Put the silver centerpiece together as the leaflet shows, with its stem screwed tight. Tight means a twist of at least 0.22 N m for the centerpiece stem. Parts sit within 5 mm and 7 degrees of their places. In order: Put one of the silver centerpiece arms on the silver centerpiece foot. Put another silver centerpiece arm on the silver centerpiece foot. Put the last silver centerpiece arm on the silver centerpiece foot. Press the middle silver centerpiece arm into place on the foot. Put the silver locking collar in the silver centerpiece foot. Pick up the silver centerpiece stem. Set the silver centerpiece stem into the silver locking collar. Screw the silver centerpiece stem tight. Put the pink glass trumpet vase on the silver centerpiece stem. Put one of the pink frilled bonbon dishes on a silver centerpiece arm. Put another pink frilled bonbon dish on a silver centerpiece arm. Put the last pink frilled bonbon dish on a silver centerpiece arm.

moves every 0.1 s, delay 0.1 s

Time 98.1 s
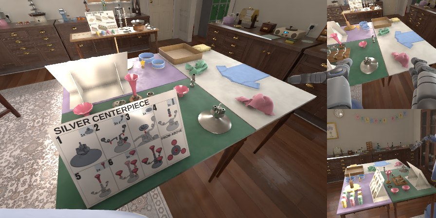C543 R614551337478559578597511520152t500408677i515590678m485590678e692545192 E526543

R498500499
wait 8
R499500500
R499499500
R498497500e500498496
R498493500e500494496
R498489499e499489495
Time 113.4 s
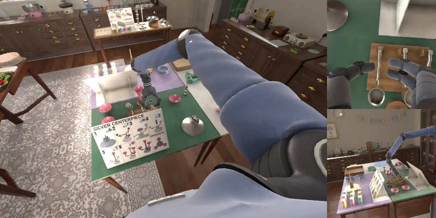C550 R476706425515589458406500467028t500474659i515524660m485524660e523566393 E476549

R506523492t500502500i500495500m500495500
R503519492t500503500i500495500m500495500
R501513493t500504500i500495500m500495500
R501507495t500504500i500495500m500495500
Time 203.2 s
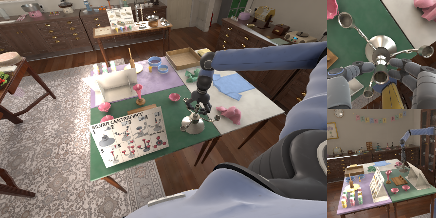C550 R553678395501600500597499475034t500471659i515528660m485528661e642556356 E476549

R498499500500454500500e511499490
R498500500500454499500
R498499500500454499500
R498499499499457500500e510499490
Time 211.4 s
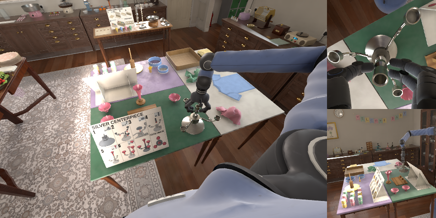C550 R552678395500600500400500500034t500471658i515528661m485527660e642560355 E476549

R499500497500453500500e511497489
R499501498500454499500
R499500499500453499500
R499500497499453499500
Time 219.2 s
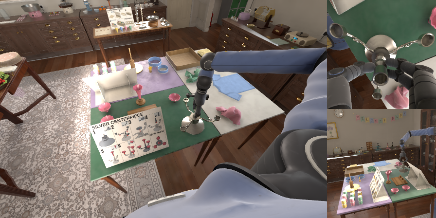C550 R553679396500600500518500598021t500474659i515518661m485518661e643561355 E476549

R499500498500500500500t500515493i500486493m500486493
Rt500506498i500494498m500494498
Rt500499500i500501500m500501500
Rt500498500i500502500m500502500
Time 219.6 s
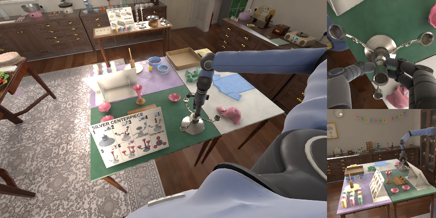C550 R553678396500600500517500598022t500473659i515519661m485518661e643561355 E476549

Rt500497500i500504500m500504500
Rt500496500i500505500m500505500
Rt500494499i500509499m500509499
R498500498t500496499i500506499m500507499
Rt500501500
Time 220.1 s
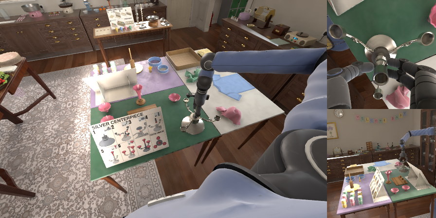C550 R553679396500600500518500598034t500468659i515525660m485525661e643561355 E476549

hold
hold
Rt500502500
R498500499500499500500
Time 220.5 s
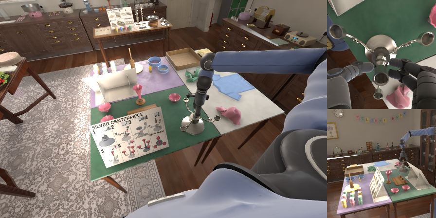C550 R553679396500600500517500598035t500470659i515527660m485528660e643561355 E476549

R498500499500489500500
R498500498500478500500
R498500498500467500500
R498500498500459500500
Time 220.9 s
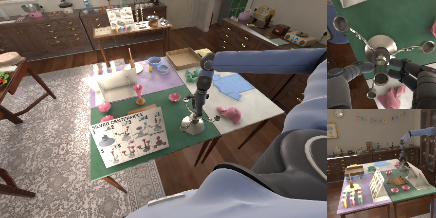C550 R553679396500600500486500599034t500471659i515527660m485528660e643562355 E476549

R498500498500456499500e509498491
R498500498500455499500
R497500498499455500500
R498500498499455500500
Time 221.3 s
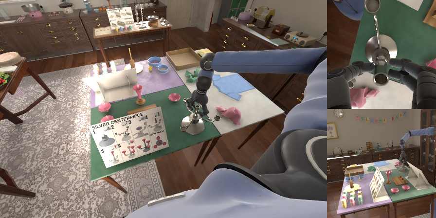C550 R553679395500600500426500568034t500471659i515527660m485528660e643561355 E476549

R498500498500455500500e510497490
R498500497500456500500
R498500498500455500500
R499501498500455499500
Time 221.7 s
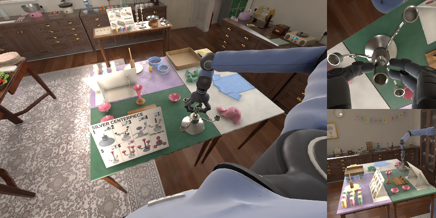C550 R552678395499600500400499505034t500471659i515527660m485528660e643560355 E476549

R499500498500455499500e509498491
R498500497500455500500
R498500497500455500500
R499500497500455500500
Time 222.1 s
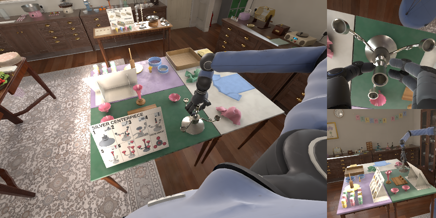C550 R553679395500600500420500440034t500471659i515527660m485528660e643560355 E476549

R499500498500455500500e511498489
R499500498500456499500
R499500498500455499500
R500500498500455500500
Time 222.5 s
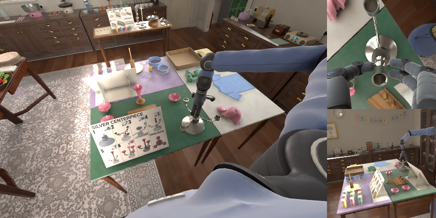C550 R553678395500600500477500403034t500471659i515527660m485528660e642559355 E476549

R500500498500455500500e512497488
R500500498500455500500
R499500499500456500500
R499500499500456499500
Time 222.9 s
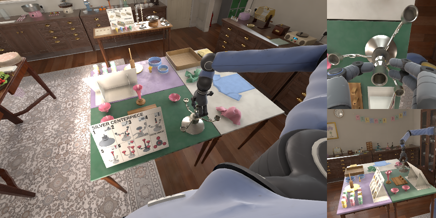C550 R553679395500600500545500410034t500471659i515527660m485528660e643558355 E476549

R499500499500455499500
R499500499500456500500e511498489
R499500499500462500500
R499500499500470500500
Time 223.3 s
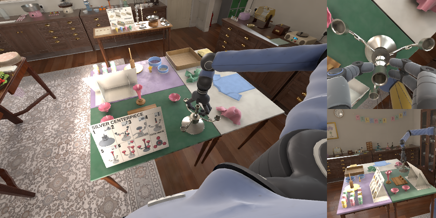C550 R554678395500600500590500456034t500471659i515527660m485528660e643557355 E476549

R499500498500483500500
hold
Rt500501500
R498500498500500500500
hold
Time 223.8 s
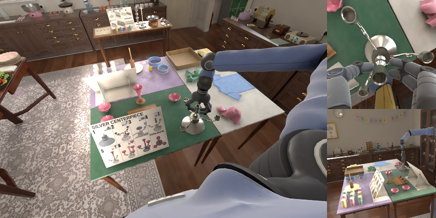C550 R554678395500600500596500470034t500471659i515527660m485528660e643557355 E476549

Ri500497500m500497500
R499500499t500499500i500495500m500495500
Rm500495500
Ri500495500m500495500
Ri500495500m500495500
Rt500501500i500495500m500495500
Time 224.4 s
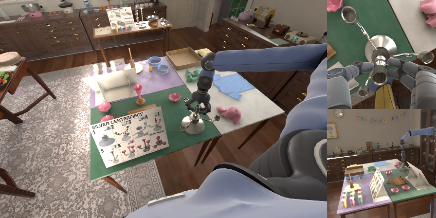C550 R554678395500600500595500470029t500470659i515522660m485522660e643557355 E476549

Ri500495500m500495500
Ri500495500m500495500
Ri500495500m500495500
Ri500499500m500495500
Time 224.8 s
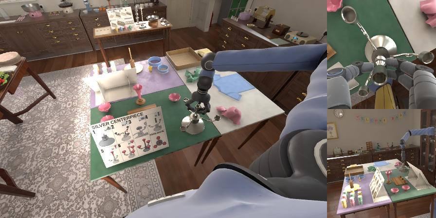C550 R554678395500600500595500470023t500471659i515517661m485516660e643557355 E476549

Rt500505499i500498499m500498499
Rt500513495i500493496m500493496
Rt500519491i500487493m500488493
Rt500517492i500487493
Rt500514494i500488494m500489494
hold
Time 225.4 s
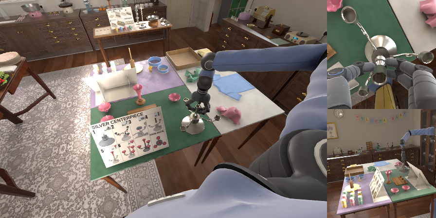C550 R554678395500600500595500470021t500473659i515517661m485516661e643557355 E476549

R498501498500501500500m500489493
R498501498500506500500
R498501498500512500500t500515492i500487492m500487492
R498501498500518500500t500517491i500485491m500486491
R498501498500523500500t500519490i500484491m500484491
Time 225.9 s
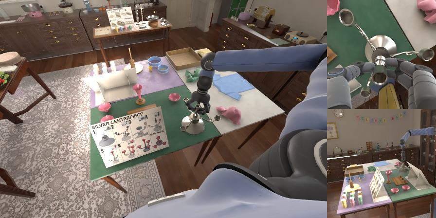C550 R554678395500600500591500458021t500473659i515517661m485517661e643558355 E476549

R498501498500525500500
R498501498500525501500e510500489
R498501498500525501500
R498501498500525500500
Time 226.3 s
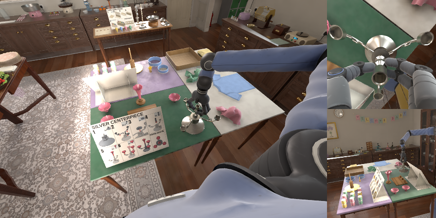C550 R553678395500600500569500428020t500473659i515517661m485517661e643558355 E476549

R498501498500525500500
R498501498500525500500
R498501498500525500500
R498501498500525500500
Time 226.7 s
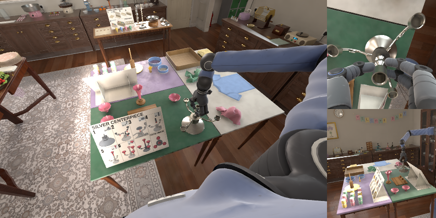C550 R553678395500600500538500407020t500473659i515517661m485517661e642559355 E476549

R498501498500525501500e512499488
R498501499500525501500
R499501499500525500500
R498501499500525500500
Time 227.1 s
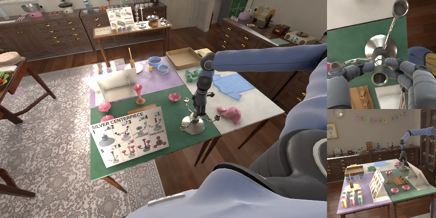C550 R553678395500600499500499400020t500474659i515517661m485517661e642558355 E476549

R498501499501525500500
R499501499501525500500
R499501499500525500500
R499501499500526500500
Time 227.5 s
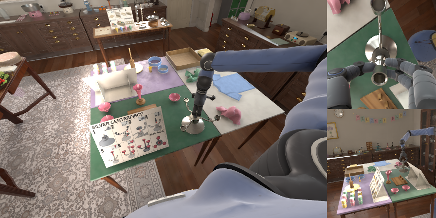C550 R553678395500600500463500407020t500474659i515517661m485517661e642559355 E476549

R499501499500526500500
R499501499500525500500e511499489
R499501499501525500500
R499501499501525500500
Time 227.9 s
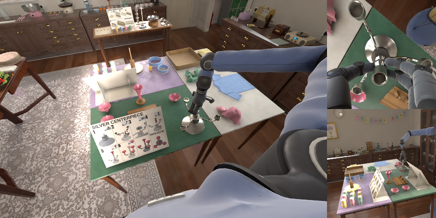C550 R552678395500600499431499428020t500474659i515517661m485517661e642559355 E476549

R499501499500525500500
R499501499500525500500
R499501499500525499500
R499501499500526499500
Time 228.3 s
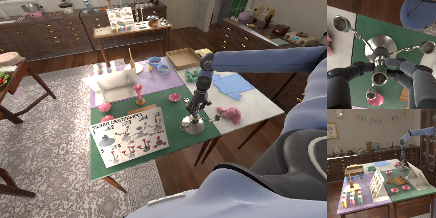C550 R552678395500600500409500458020t500474659i515517661m485517661e642560356 E476549

R499501499500526500500t500518491m500483490e511500489
R500501499501525500500
R500501498501525500500
R500501499500525500500
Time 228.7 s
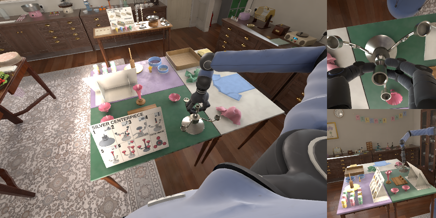C550 R552678395500600500400500496020t500474659i515517661m485517661e643560355 E476549

R500501499500525500500
R500501498500525499500e510500490
R500501498500525499500
R500501498500524500500
